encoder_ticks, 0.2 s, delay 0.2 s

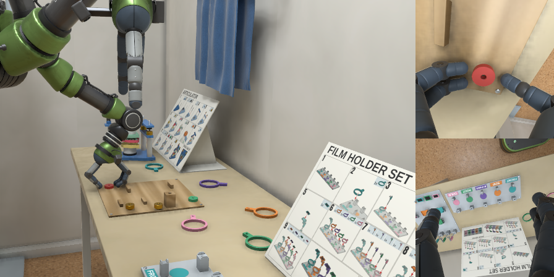R joints 38 -4 135 -35 -105 -137, 300 -470 401, 0 1 -100, 14 99 1, 126, tips 0 -75 146, 12 74 147, -12 74 147. L joints 10 9 48 0 -97 1, 364 268 0, 0 0 -100, -98 -18 0, 41, tips 0 29 129, 12 -29 131, -12 -29 131. Torso joints 840. Base. Camera 167 -1144 481, 35 91 -22, 94 -35 3
2482,1998,3588,1649,849,484,126,0,-75,146,12,74,147,-12,74,147,2157,2146,2598,2053,943,2057,41,0,29,129,12,-29,131,-12,-29,131,840,0,0,2048

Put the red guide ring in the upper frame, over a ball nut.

2480,2000,3587,1648,847,484,126,0,-75,146,12,74,147,-12,74,147,2156,2146,2594,2054,949,2058,32,0,26,130,12,-24,131,-12,-24,131,840,0,0,2048
